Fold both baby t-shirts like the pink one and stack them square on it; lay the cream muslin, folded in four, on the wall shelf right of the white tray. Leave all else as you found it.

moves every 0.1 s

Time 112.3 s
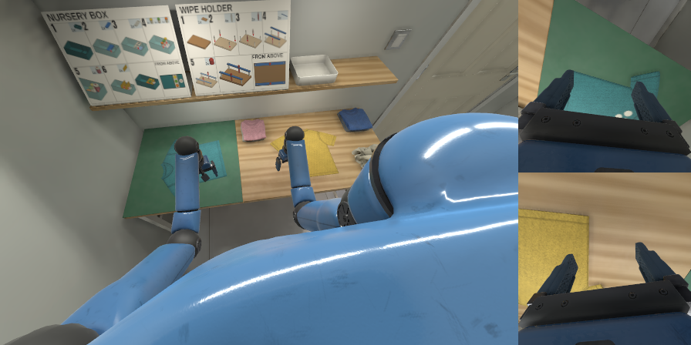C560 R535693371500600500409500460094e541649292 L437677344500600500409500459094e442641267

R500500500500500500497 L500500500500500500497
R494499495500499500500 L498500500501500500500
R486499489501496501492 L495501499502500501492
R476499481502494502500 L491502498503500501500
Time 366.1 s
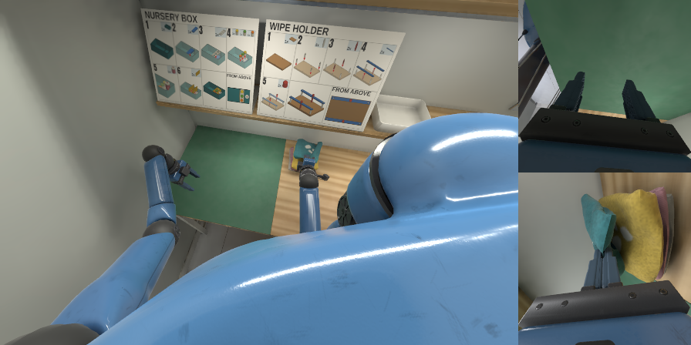C560 R561686380518545587490589456004e541650250 L422690343540591492520500598062e426636273

R498502496497500500500
R496504494496500501500
R495504492495500501500
R495505491494500501500
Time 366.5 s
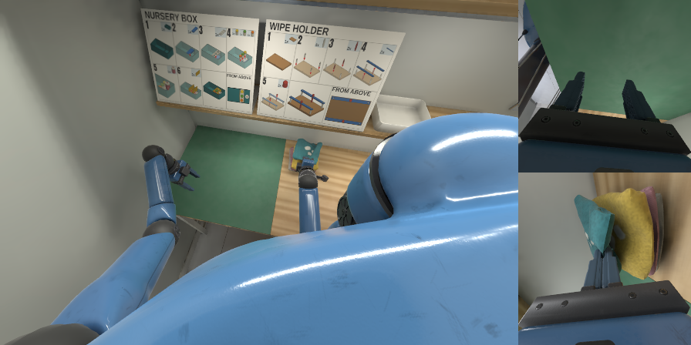C560 R559688377518550585490587451004e541650248 L422690343540591492520500598062e426636273

R495505491494500501500
R494505492494500501500
R495504493494500501500
R496503494496500501500
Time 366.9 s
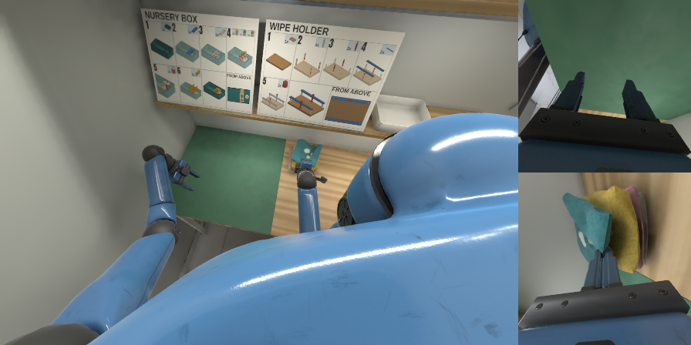C560 R557690374517558580488582443004e542650247 L422690343540591492520500598062e426636273

R497502496497500501500
R498501498
hold
hold
hold
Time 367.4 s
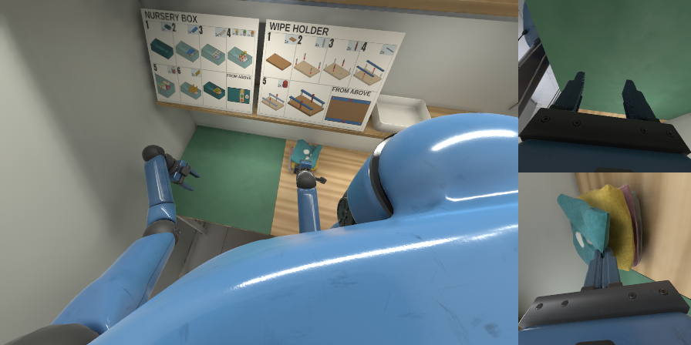C560 R556691373517560578488580441004e542650247 L422690343540591492520500598062e426636273

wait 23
R499500500
R497500501500499500500 B500501498
R495500502 B499501495
R492500503500498500500 B499500492
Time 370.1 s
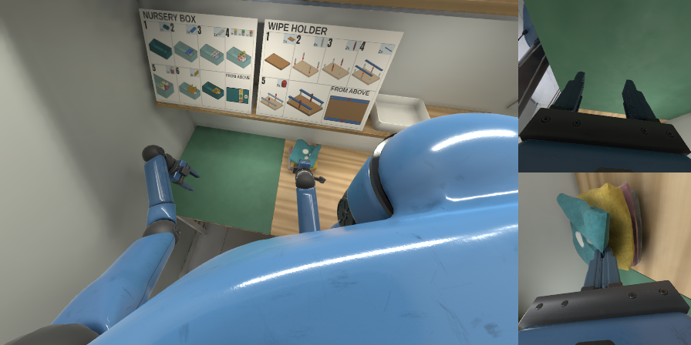C560 R555691374516560579488580441004e542650248 L422690343540591492520500598062e426636273

R490499504 B498500490
R488500506499497501500 B498500489
R485500507499497501500 B498500487
R483500507500497500500 B498500485
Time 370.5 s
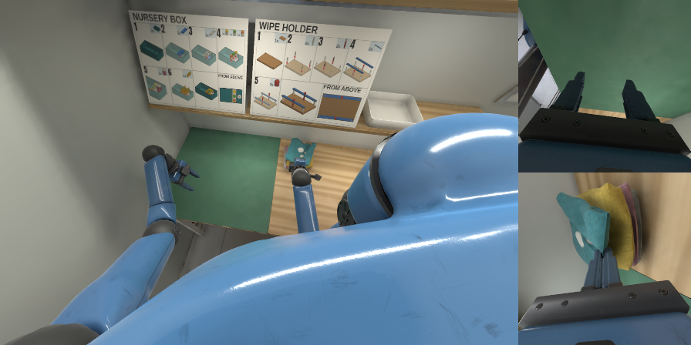C560 R549691376513560579490580440004e543650250 L421690343540591492520500598062e426636273

R481500508500496500500 B497500483
R479499508500496500500 B496500481
R477499508500496500500 B496500480
R476500508500495500500 B497500479
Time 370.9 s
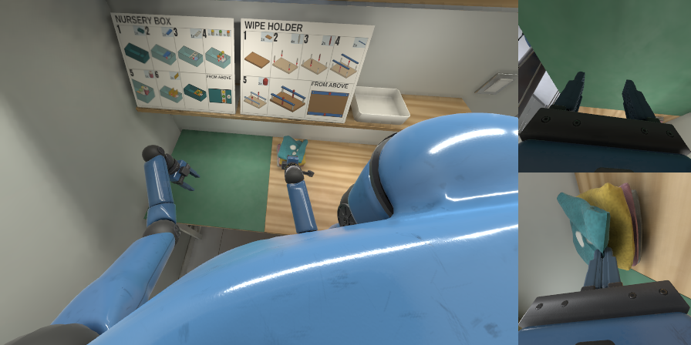C560 R539690380508560580494580440004e544651254 L422690343540591492520500598062e426636273

R476500508500495500500 B497500478
R475500508500496500500 B496500477
R473500508499496501500 B496500477
R473499507499495501500 B496500477
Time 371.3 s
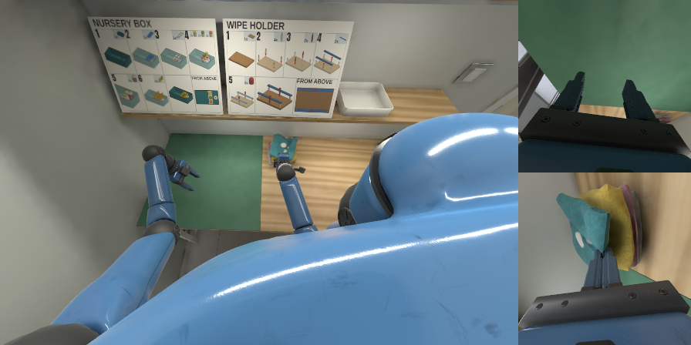C560 R527691384503560580498580440004e545652259 L422690343540591492520500598062e426636272

R474499507500495500500 B496501477
R474500506500495500500 B496501478
R474499506500495500500 B496500478
R475500505500495500500 B497500479
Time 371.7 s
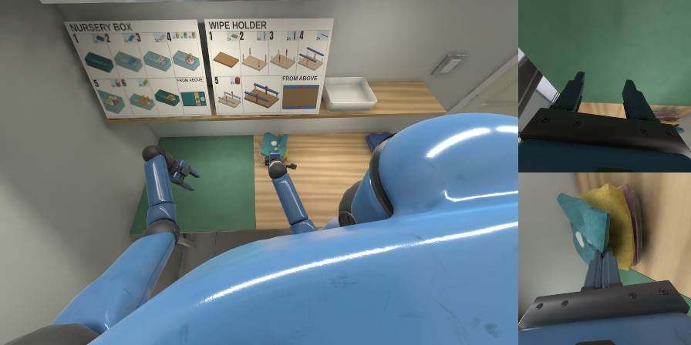C560 R516690387497560580503580440004e544652265 L422690343540591492520500598062e426636273

R477500504500496500500 B497500480
R479500504500496500500 B497500481
R480500503500496500500 B497500483
R481499502500497500500 B497500485
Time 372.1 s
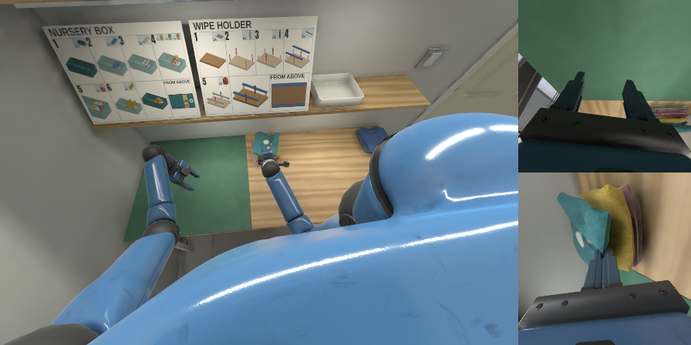C560 R506691389492560580506580441004e542652268 L421690343540591492520500598062e426636273

R484500502499498500500 B497500486
R486500501499498500500 B498500488
R489499501500498500500 B499500490
R492500501500498500500 B499500493
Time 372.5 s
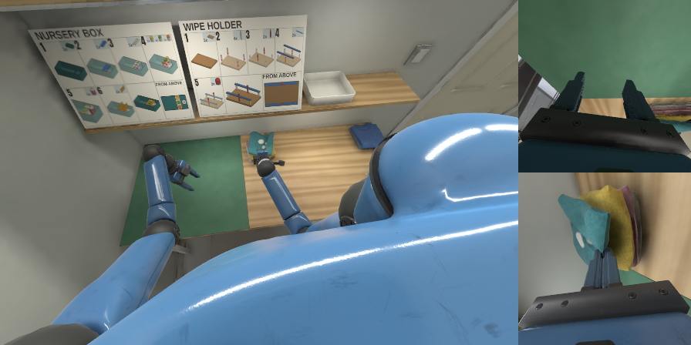C560 R501690389490560579508580440004e541652271 L421690343540591492520500598062e426636273

R494500501 B499500495
hold
R499499499
hold
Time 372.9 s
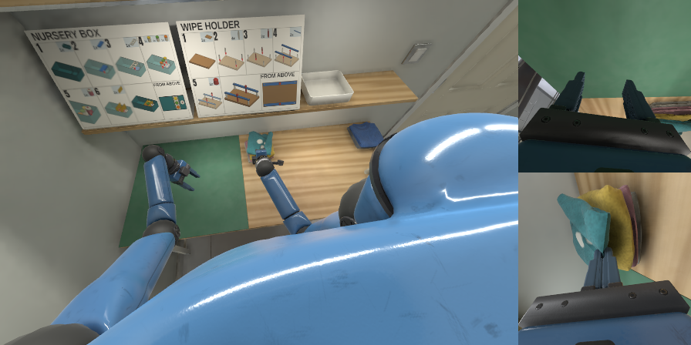C560 R499690390489560579508580440004e541652272 L421690343540591492520500598062e426636273

R500500500
hold
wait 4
R501501500502499500500
R502502500504498501500
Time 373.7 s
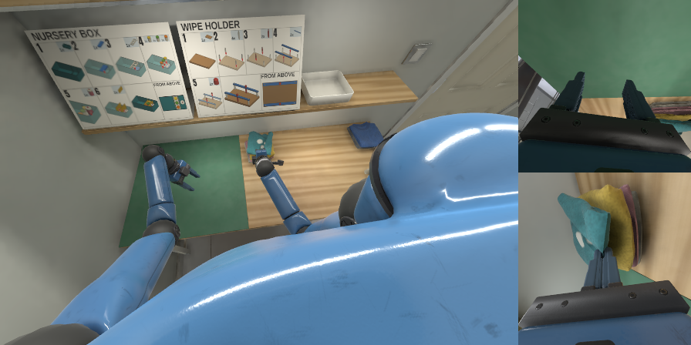C560 R500691390489559580509581442004e541652271 L422690343540591492520500598062e426636273

R504504500505496501500
R505504500506495501500
R505504500507495502500
R505504500507496502500
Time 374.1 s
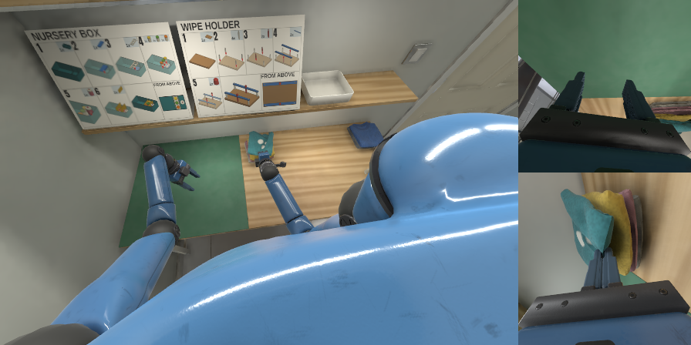C560 R501693390482551584510586450004e543652268 L421690343540591492520500598062e426636273

R504504500506497501500
R503502500504498501500
R501500500502499500500
hold
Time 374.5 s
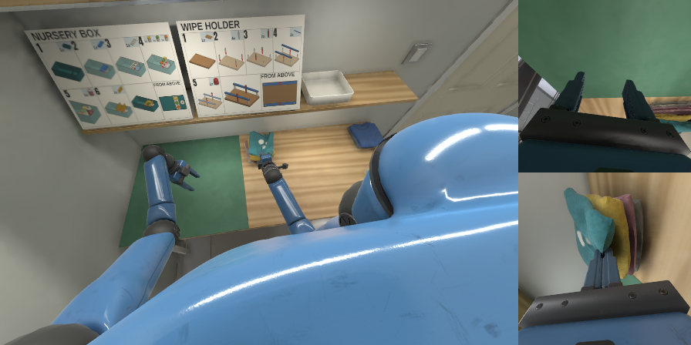C560 R503694390479546586511589456004e544652266 L422690343540591492520500598062e426636273

hold
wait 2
R500498501500500500510
R500497502500499500516
R500496502
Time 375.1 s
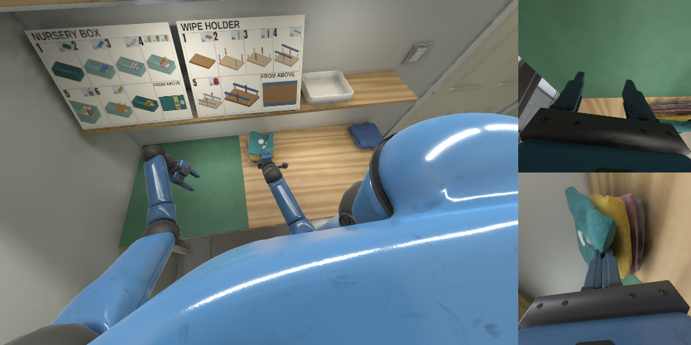C560 R503693390479546586511589456004e544652266 L422690343540591492520500598062e426636273

R499495502500500500526
R499495502
R499495502
hold
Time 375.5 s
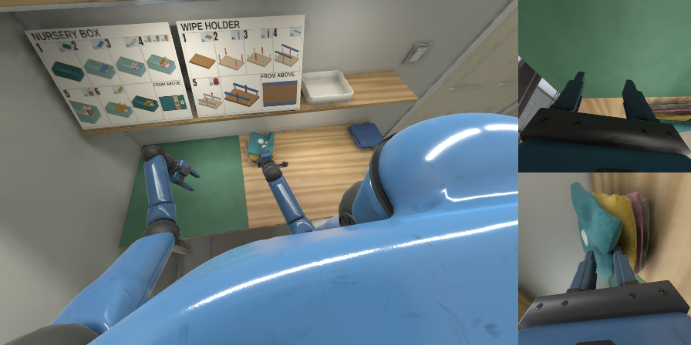C560 R502691391478546586511589456030e543652267 L422690343540591492520500598062e426636273

hold
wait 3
R501500500
hold
hold
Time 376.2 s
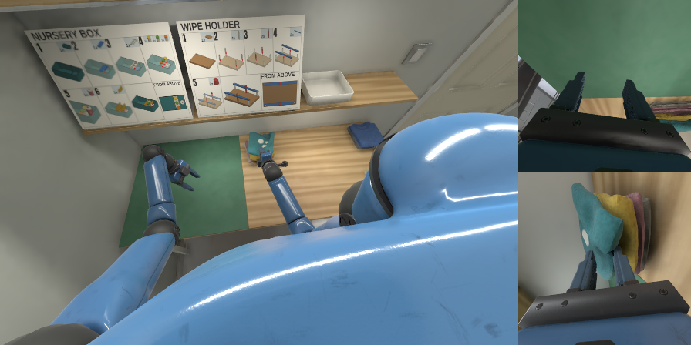C560 R502691391478546586511589456030e543652267 L422690343540591492520500598062e426636273

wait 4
R501500497
R501499493
R502499490
R503499488501500500500
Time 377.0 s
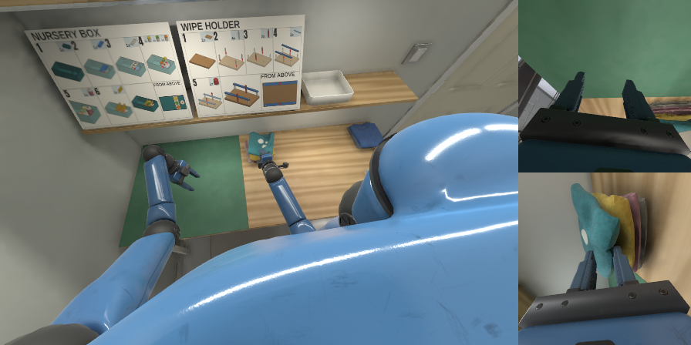C560 R503691389478546586511589456030e544652264 L422690343540591492520500598062e426636273

R502499487
R502499487
R502498490
R501499493
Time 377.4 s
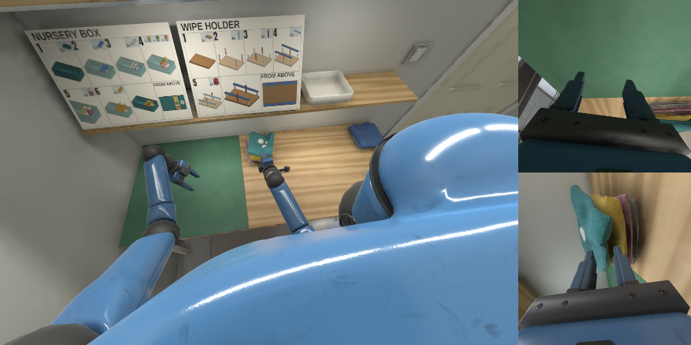C560 R504691384478545587511589456030e546652260 L422690343540591492520500598062e426636273

R500500497
hold
hold
hold
R500495499498502503500
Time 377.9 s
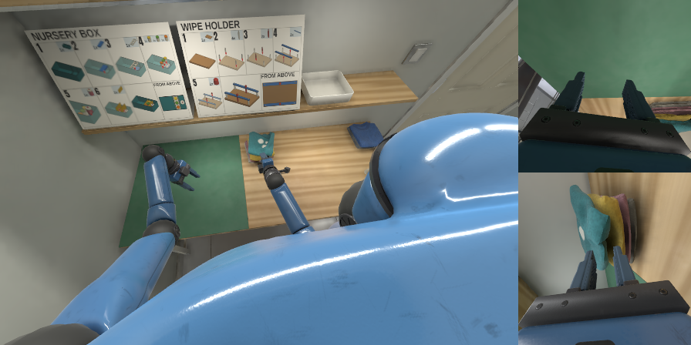C560 R504691383478545587511589456030e547652259 L422690343540591492520500598062e426636273

R500489497496504506500
R501485497494506509500
R501483498493508511500
R500483498492509512500
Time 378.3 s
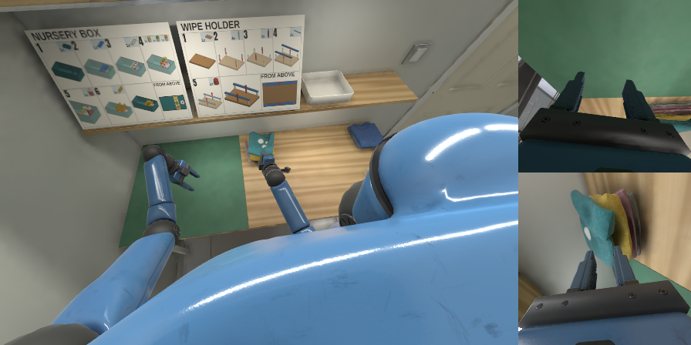C560 R504685382480549585495586449030e547652259 L422690343540591492520500598062e426636273

R499485499492509512500
R500489501493509512500
R500492502493510512500
R499493503493510511500
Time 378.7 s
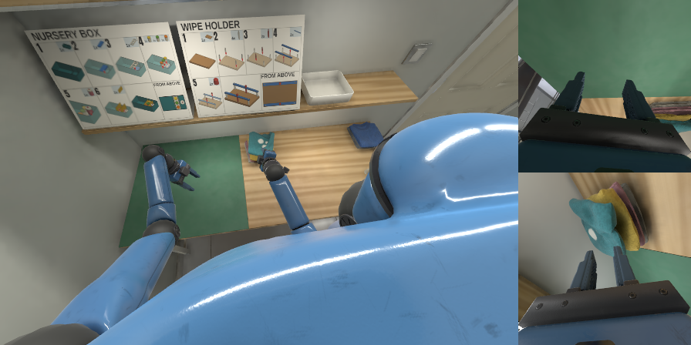C560 R504679382482555581472576442030e546652261 L422690343540591492520500598062e426636273

R499494504494510511500
R498494506495511511500
R498495508494511511500
R498496509494510511500
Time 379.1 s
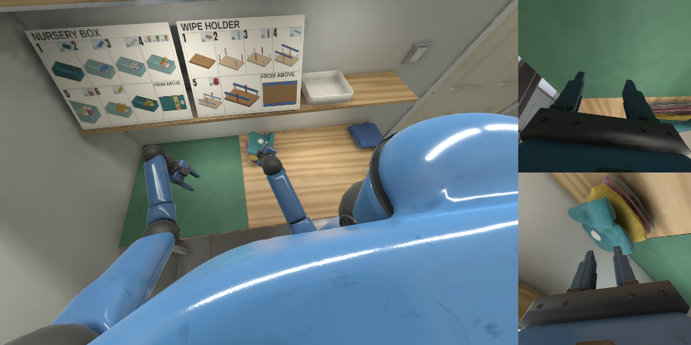C560 R503677385485560579450564442030e544652266 L422690343540591492520500598062e426636273

R498496510494510512500
R497496512494511512500
R497497512494511511500
R497497513494511511500
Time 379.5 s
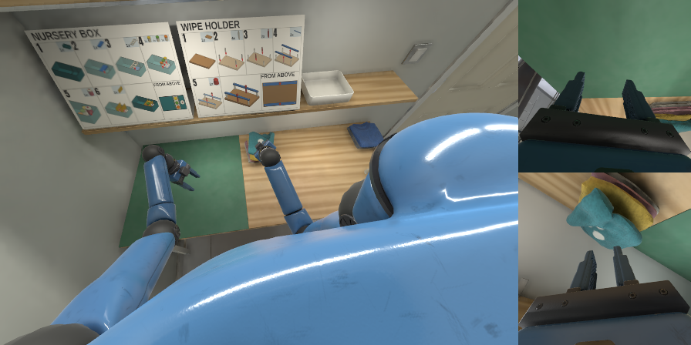C560 R502675390487565575430548447030e541652273 L422690343540591492520500598062e426636273

R497498514494511511500
R497499514494511511500
R497500515494511511500
R496501517495512510500
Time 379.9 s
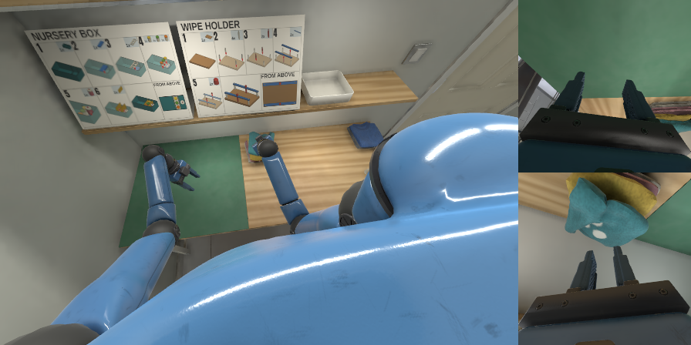C560 R501675396488569571415530457030e537651282 L422690343540591492520500598062e426636273

R495503520495512509500
R494504522494512510500
R495505524494512510500
R494506526495512510500
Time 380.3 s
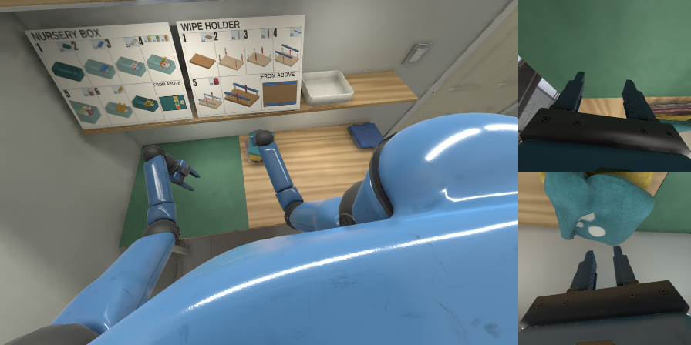C560 R498677406490574567405513472030e533648293 L422690343540591492520500598062e426636273

R494506527495512509500
R496505522496509507500
R497503515498506505500
R499501507499503503500
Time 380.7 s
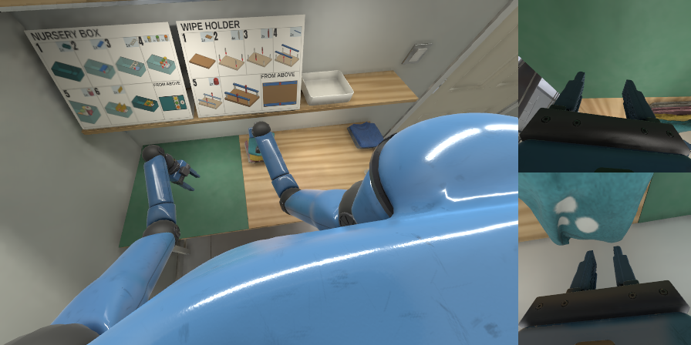C560 R496680416491576564401501486030e530644304 L422690343540591492520500598062e426636273

R500499501
hold
hold
R500503501501500500500
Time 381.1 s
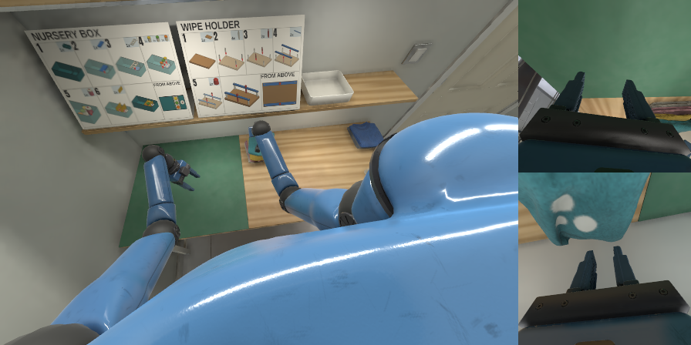C560 R496680416491576564401500486030e529643304 L421690343540591492520500598062e426636273

R502506502502500500500
R503509502503500500500
R503511502504500501500
R502511502503500501500
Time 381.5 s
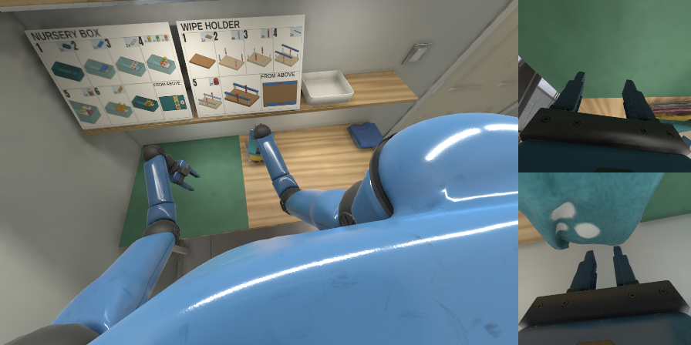C560 R497684417491574567401500486030e530644303 L422690343540591492520500598062e426636273

R502511502502500500500
R501512502
R501512501501500500500
R500509501
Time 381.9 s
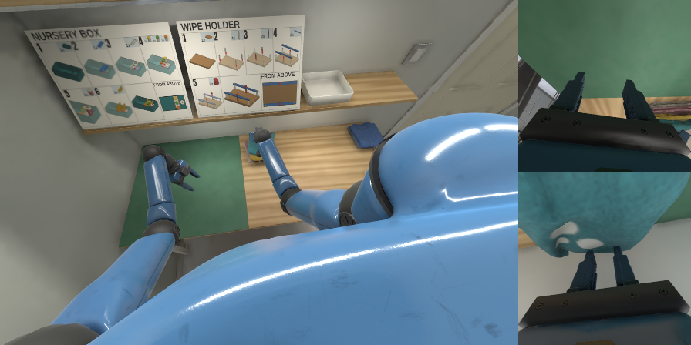C560 R498689418491572569401500486030e530644303 L422690343540591492520500598062e426636273

R500506500
R500503500
hold
hold
hold
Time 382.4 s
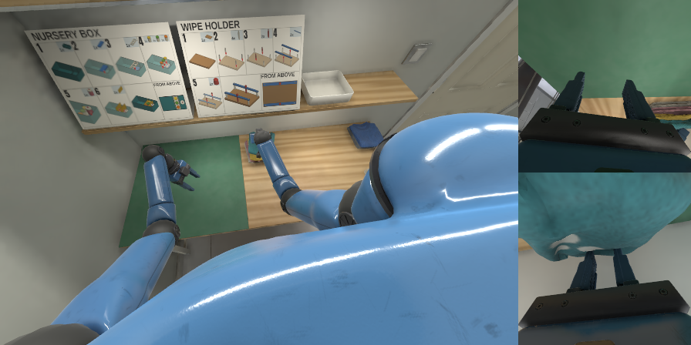C560 R498691418491572569401500486030e530644303 L422690343540591492520500598062e426636273

R499499499
R498499499500499500500
R496500499
R495500499500499500500
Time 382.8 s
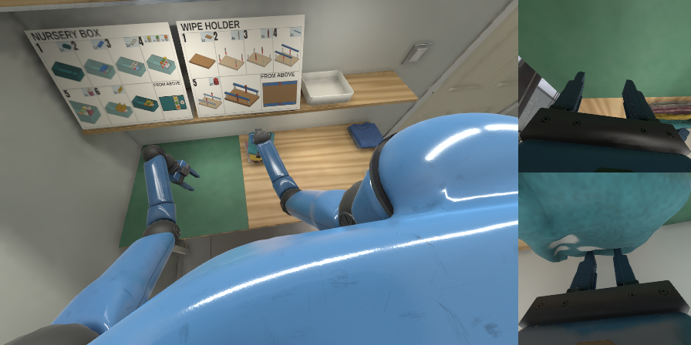C560 R496691418490572569401500485030e530644303 L421690343540591492520500598062e426636273

R495499499500498500500
R495499499
R495500499500499500500
R496500499500498500500
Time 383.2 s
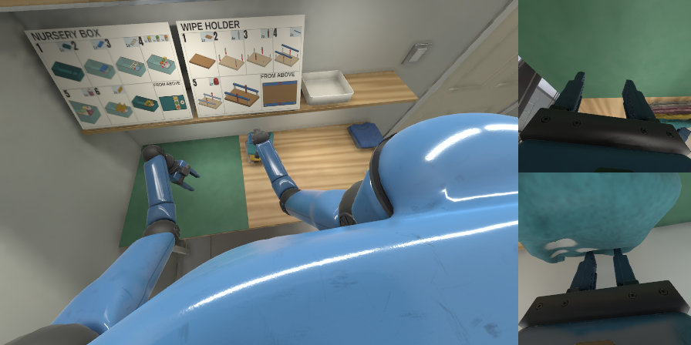C560 R494691418488572568401500483030e530644303 L422690343540591492520500598062e426636273

R496499500
R496499500500499500500
R496500499500499500500
R497500499
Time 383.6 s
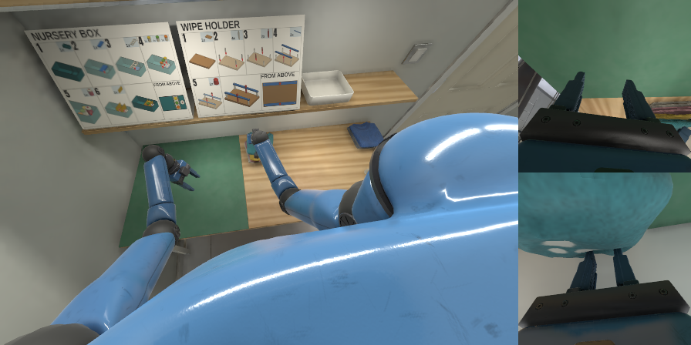C560 R493691418487572568402500481030e529644303 L422690343540591492520500598062e426636273

hold
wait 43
R500500499500499500500
R499500499500498500500
R498500499500497500500
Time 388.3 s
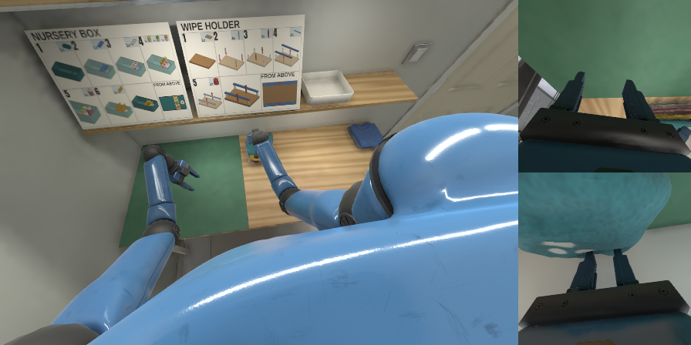C560 R492691417486572568402500480030e529644303 L422690343540591492520500598062e426636273

R498500498500496500500
R499500498500496500500
R499499498500496501500
R499499498500496500500
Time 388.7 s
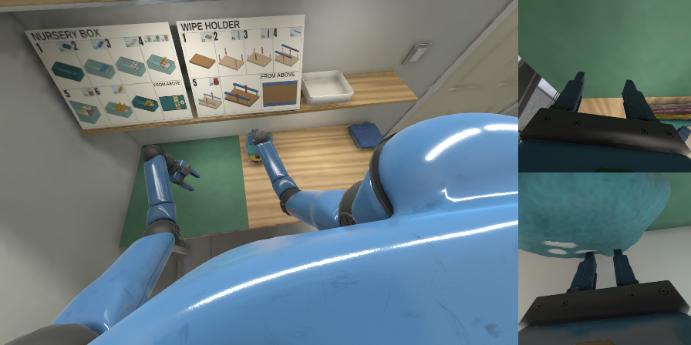C560 R491690417482572567403500474030e530644302 L422690343540591492520500598062e426636273

R498500498500496500500
R498500498500497500500
R499500499500498500500
hold
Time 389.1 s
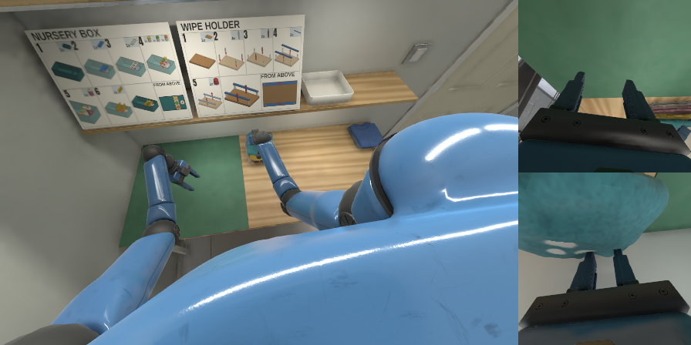C560 R491690416479572566405500470030e531645302 L422690343540591492520500598062e426636273

hold
hold
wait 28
R500495498500501500504
R501490497500502500511
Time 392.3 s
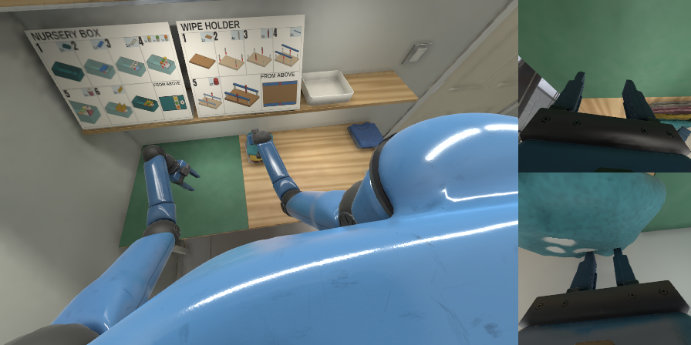C560 R491689416479572566404500470030e531645302 L422690343540591492520500598062e426636273

R503487495500503500500
R504487493499504500520
R505489491498504500500
R507492489497504499515
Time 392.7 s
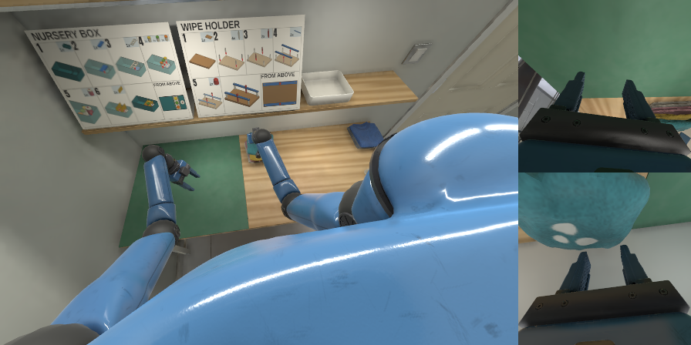C560 R493684412483573566403500476056e531646299 L422690343540591492520500598062e426636273

R510494486497504499500
R510495485497504499508
R510497485497504499500
R510499485496504499504
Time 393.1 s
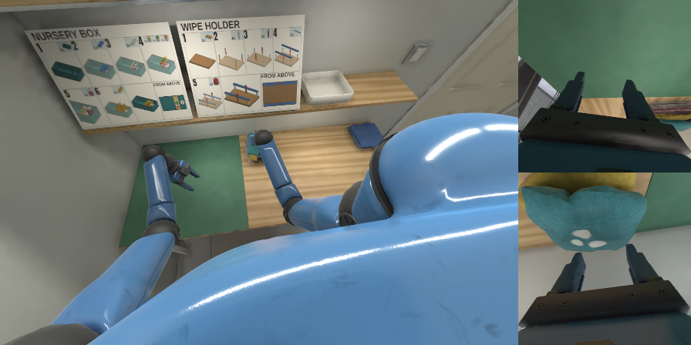C560 R497682406488577563402500482071e532647295 L422690343540591492520500598062e426636273

R509502485496503499500
R507506487495503500500
R505507490496502500500
R504506493497501499500
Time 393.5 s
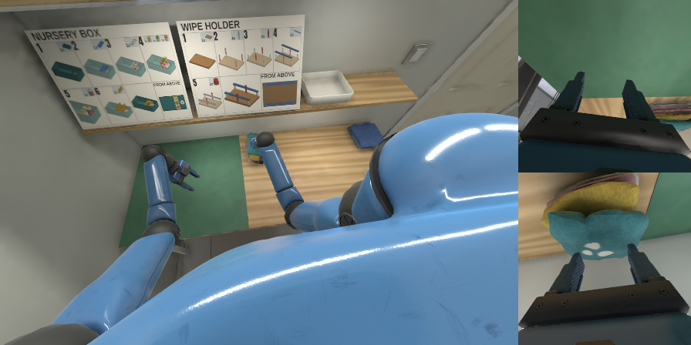C560 R500685401491580559401499485071e534648292 L422690343540591492520500598062e426636273

hold
hold
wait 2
R500501499
R500503499
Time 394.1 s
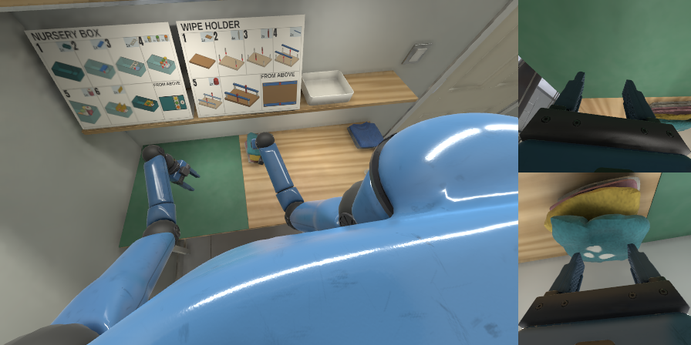C560 R500686400492581558401500486071e534649292 L422690343540591492520500598062e426636273

R501504500
R501504500
R500505500
R500506500
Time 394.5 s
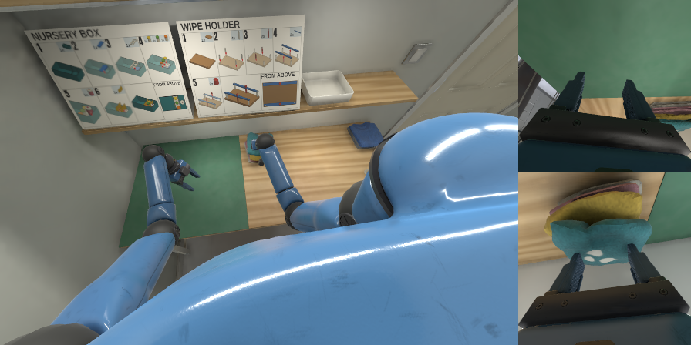C560 R500688400492581558401500486071e534649292 L422690343540591492520500598062e426636273

R500505500
R500505500
R500505500
R500505499
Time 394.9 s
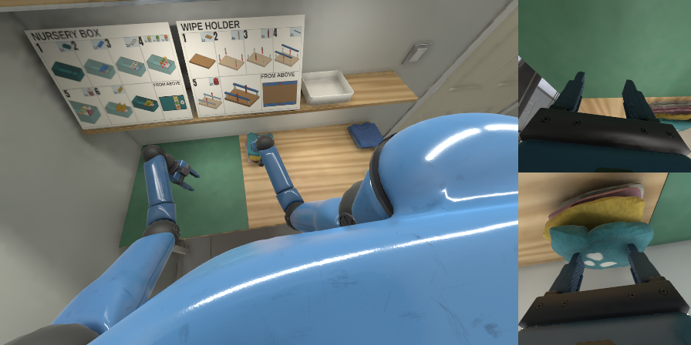C560 R500690400492581558401500486071e534649292 L422690343540591492520500598062e426636273

R500505499501501500500
R500505500
R500504500500500500500
R500504500
